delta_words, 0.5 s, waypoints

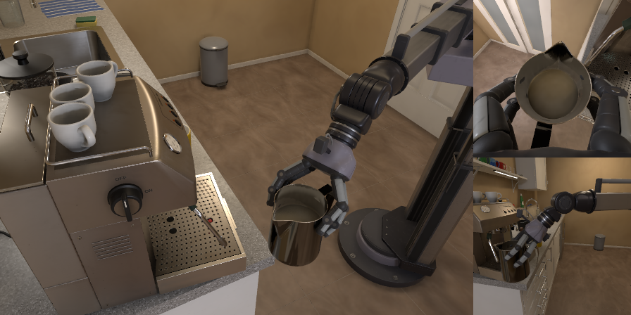R 126 510 444, -46 69 -56, -76 1 64, 87, tips 19 -50 146, 18 53 147, -18 55 147, -18 -52 147. Camera 708, 1 65 76, 100 -2 0

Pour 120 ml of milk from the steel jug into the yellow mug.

R up 22 away 1 tipaway 1 tipright 1 close 15t500531496i500452490m500451491r500545491
